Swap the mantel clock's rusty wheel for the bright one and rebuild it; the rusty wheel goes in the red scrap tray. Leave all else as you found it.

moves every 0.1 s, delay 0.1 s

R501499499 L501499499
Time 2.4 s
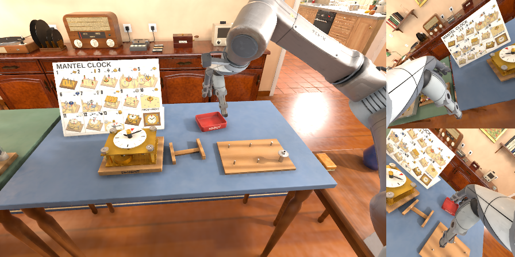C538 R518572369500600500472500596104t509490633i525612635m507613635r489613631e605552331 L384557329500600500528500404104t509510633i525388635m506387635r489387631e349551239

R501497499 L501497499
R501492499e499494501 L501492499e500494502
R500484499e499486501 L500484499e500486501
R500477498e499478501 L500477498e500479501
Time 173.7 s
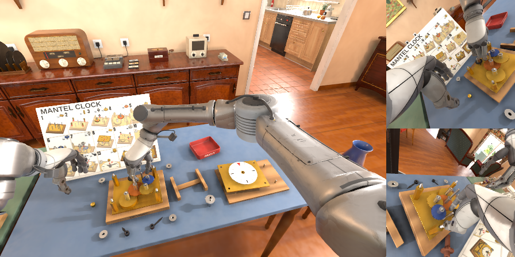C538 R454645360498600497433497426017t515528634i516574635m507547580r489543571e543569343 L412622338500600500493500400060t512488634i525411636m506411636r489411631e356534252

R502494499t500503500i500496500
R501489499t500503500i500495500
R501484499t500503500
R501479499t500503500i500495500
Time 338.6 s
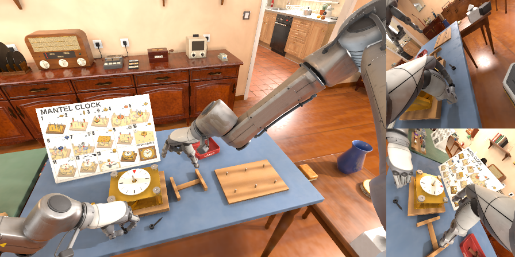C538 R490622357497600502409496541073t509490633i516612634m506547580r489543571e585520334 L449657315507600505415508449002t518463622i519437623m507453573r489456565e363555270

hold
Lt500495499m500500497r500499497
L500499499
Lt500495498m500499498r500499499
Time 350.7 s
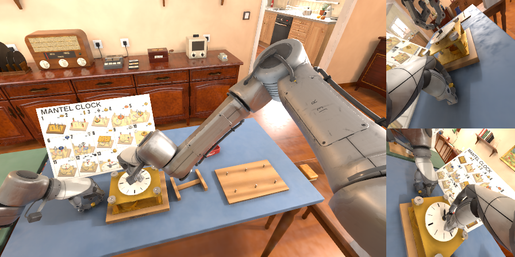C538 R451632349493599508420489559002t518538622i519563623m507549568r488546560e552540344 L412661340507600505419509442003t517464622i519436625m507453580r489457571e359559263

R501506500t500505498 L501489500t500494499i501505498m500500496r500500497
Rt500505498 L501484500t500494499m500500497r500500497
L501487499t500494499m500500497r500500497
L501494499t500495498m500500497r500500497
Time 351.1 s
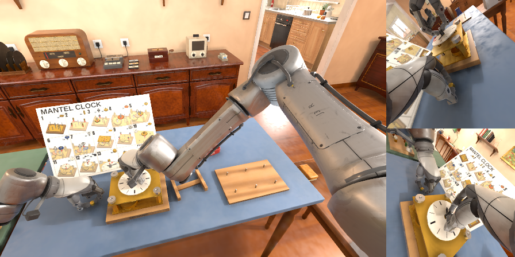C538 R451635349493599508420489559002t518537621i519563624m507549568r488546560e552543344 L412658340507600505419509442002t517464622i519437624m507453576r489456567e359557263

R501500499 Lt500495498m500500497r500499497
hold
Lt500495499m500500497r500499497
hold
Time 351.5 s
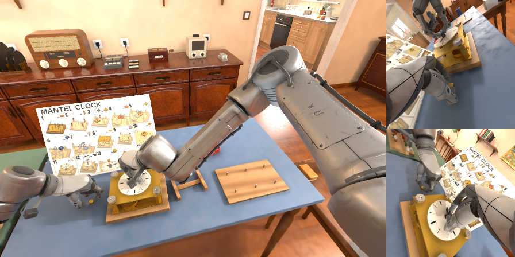C538 R451635349493599508420489559002t518537621i519563624m507549568r488546560e552543344 L412657340507600505419509442002t517463622i519437624m507453572r489456563e359555262

Lt500495499m500500497r500499498
hold
Rt500504499i500497499 Lt500495498m500499498r500498499
Rt500501500i500499500
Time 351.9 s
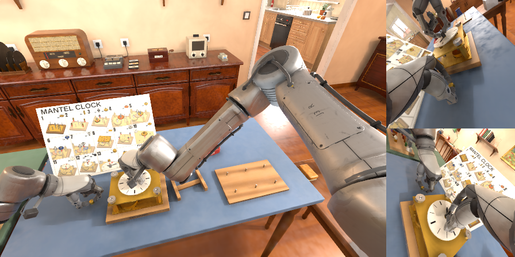C538 R451635348493599508420489559002t518537621i519563624m507549568r488546560e552543344 L412657340507600505419509442002t517463622i519437624m507453569r489454561e358555262

R501499500t500499500i500501500
hold
Rt500499500i500501500
Rt500499500i500501500
Rt500497500i500503500
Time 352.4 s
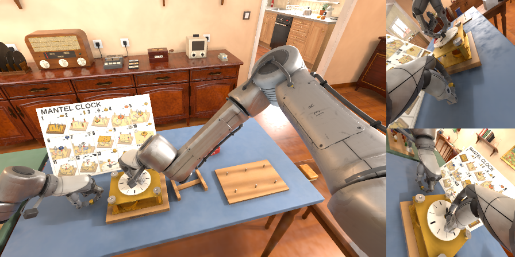C538 R451635349493599508420489559005t517536622i519565624m507549568r488546560e552543345 L412657340507600505419509442003t517463622i519437624m507452568r489453560e359555262

Rt499493500i499508500m500499504r500499503
Rm500498507r500499506 L501496499
R502497499m500498508 L501482499
R502493499t500499500m500500507r501499506e498493499 L501465499500501500500
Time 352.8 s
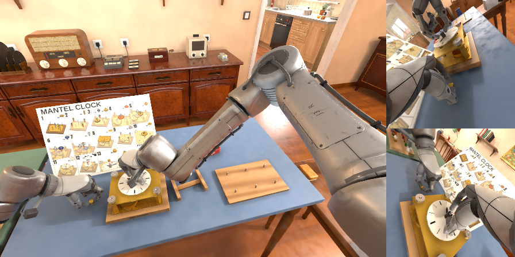C538 R451635349493599508420489559013t516530622i518571624m507547571r488545563e552543344 L412656339507600505419509442003t517463622i519437624m507452568r489453560e359555262

R502488499m500500505r501499505e497487498 L502449499
R504484499500499500500r501498504e502485498 L503442500499502500500
R517482502499493500500m500500502r500499503e521485498 L510441501499503500500
R533483507499486500500e539482496 L521446504
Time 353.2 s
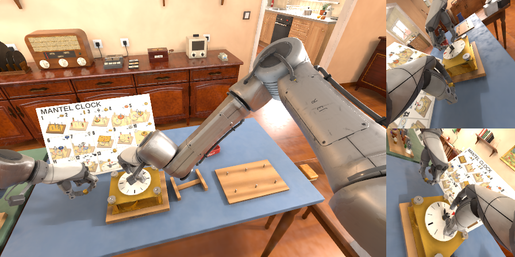C538 R452631349493599508419489558015t516529622i518573624m507547579r489544570e552538344 L413638339508600505418509443003t517463622i519437624m507452568r489453560e359540260

R548487511499479500500 L539462509499502500500
R556490513499474500500 L553480512499503500500
R557491514498473500500 L559492514499503500500
R555492513498474499500 L557498513
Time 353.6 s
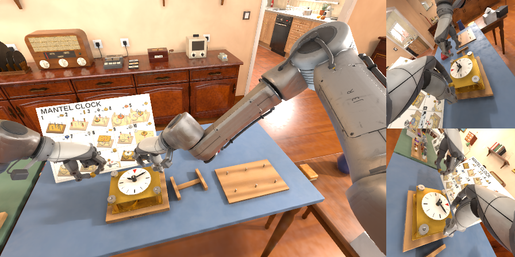C538 R469625352491599506407490535015t516529622i518573624m507547580r489543571e572531341 L426622343508600504416509446003t517463622i519437624m507452568r489453560e365527266

R548492510498476499500 L552501511500502499500
R540493508498480499500 L543504509
R524496504499488499500 L529512505500501499500
R510499501 L514517502
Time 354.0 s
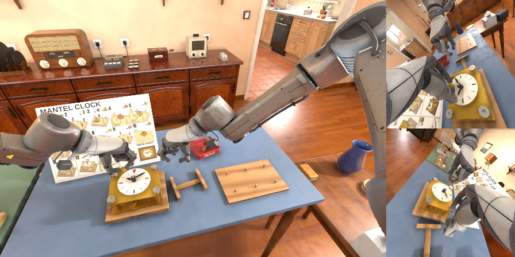C538 R488622357490600501400490502015t516529622i518573624m507547580r489543571e584523335 L448622348508600503415509448003t517463622i519437624m507452568r489453560e375526279

L504513500
R499499499 Lt500495499m500499500
Lt500495499
Lt500495498
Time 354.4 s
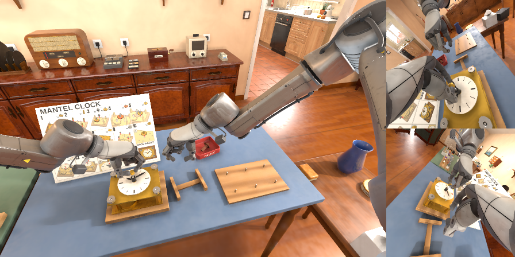C538 R491622357491600500400491498015t516529622i518573624m507547580r489543571e585521334 L452628348509600502415509448003t517463622i519437624m507452568r489453560e377531283

Lt500495498
Lt500495498
Lt500495499
Lt500495499
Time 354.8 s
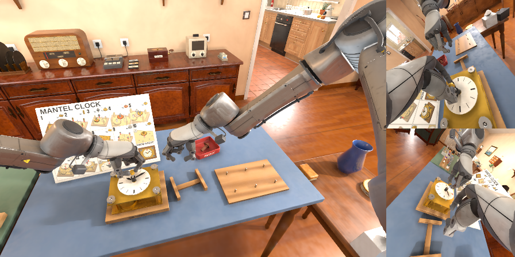C538 R491622357491600500400491498015t516529622i518573624m507547580r489543571e584521334 L451627348509600503415509448003t517463622i519437624m507451568r489453560e376531283

Lt500495499
Lt500495498
Lt500495498
R499499499 Lt500495498
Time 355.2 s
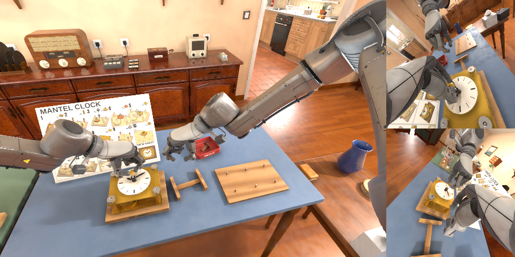C538 R491622357491600500400491498015t516529622i518573624m507547580r489543571e584521334 L451627348509600503415509448003t517463622i519437624m507451568r489453560e377531283

L499499498t500495498
Lt500495499
Lt500495499
Lt500495499
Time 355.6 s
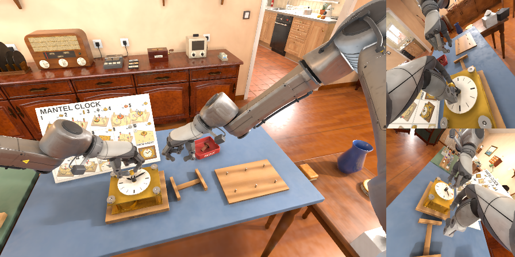C538 R490622357491600500400491498015t516529622i518573624m507547580r489543571e584521335 L451627348509600503415509448003t517463621i519437624m507451568r489453560e376531282

L500502500500501501500t500495498
L500506500501501502500t500495498
L500507500501500503500t500495498
L500506499t500495499
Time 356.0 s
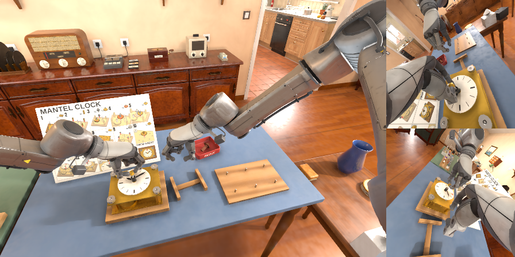C538 R490622357491600500400491498015t516529622i518573624m507547580r489543571e584521335 L451629349508600503414508449003t517463622i519437624m507451568r489453560e377531283

R500499498 L501504499t500495499
L500503499t500495499
L500503499t500495498
L500503499t500495498
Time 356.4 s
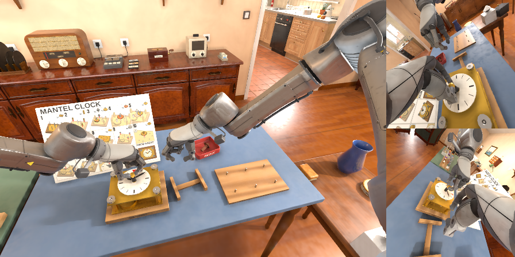C538 R490622357491600500400491498015t516529622i518573624m507547580r489543571e584521335 L451631349506600503414507449003t517463622i519437624m507451568r489453560e378532284

L500503499t500495498
L500502499t499495499
Lt499495499
Lt499495499
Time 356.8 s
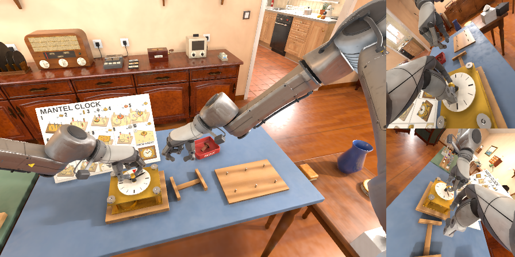C538 R490622357491600500400491498015t516529622i518573624m507547580r489543571e584521335 L451632349506600503414507449003t517463621i519437624m507451568r489453560e378533284

Lt499495498
Lt499495498
Lt499495498
Lt499495499
Lt499495499
Lt499497499i500502499
Lt500500499i500501500
Lt500501500i500499500
hold
Lt500501500i500499500
Lt500501500i500499500
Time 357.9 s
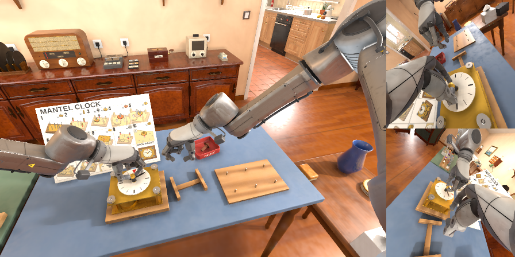C538 R490622357491600500400491498015t516529622i518573624m507547580r489543571e584521335 L451633349506600503414507449006t517465621i519435624m507451568r489453560e378533284

Lt499505500i499494500m500500501
Lt499506501i499493500m500501505r500502505
L500498498i499494500m500502508
L500495498501500499500t500502501m500502508r500501506
L500491498m500500506r500501506
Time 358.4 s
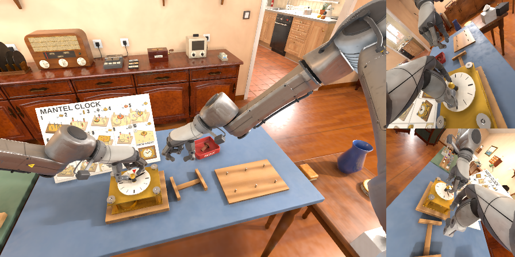C538 R490622357491600500400491498015t516529622i518573624m507547580r489543571e584521334 L451632348506600504414507449014t516471622i518428624m507453574r489455565e377533284

L500487498501500499500m500500504r500501505
L500488499r500501504
L500493499
Lm500500501
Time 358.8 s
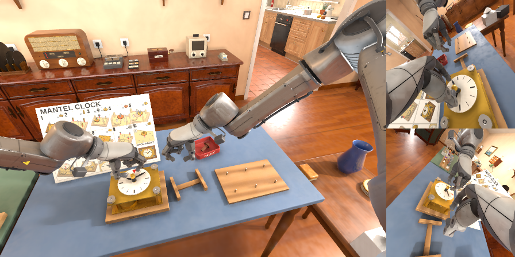C538 R490622357491600500400491498015t516529622i518573624m507547580r489543571e584521335 L451628348507600505415509449014t516471622i518428624m507453579r489456571e376531283

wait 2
Lt501496500i501504500
Lt501495500i501505500
Lt501495500i501505500
Lt501495500i500505500
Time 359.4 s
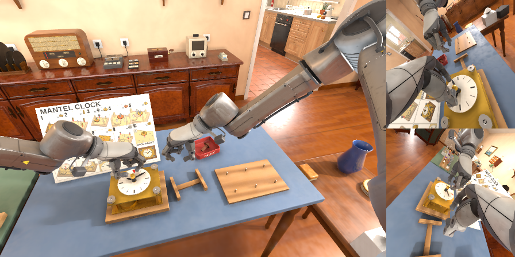C538 R490622357491600500400491498015t516529622i518573624m507547580r489543571e584521335 L451628348507600505415509449010t517468622i518431624m507453580r489456571e376531282

Lt501495500i500505500
Lt501495500i500505500
L500500499t501495500i501505500
L500502499t501495500i501505500
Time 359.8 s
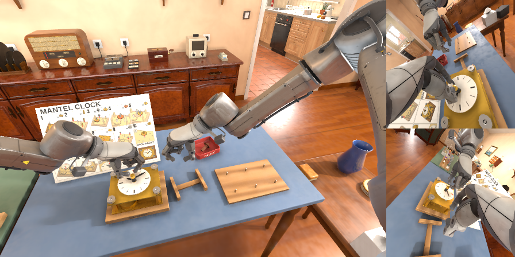C538 R490622357491600500400491498015t516529622i518573624m507547580r489543571e584521335 L451628348507600505415509449001t518462622i519436624m507453580r489456571e376531282

L500503499t501495500i501505500
L500503499t501495500i500505500
L500503499t500497499i500503499
L501504499t501492497i501508496m500500498r500500498
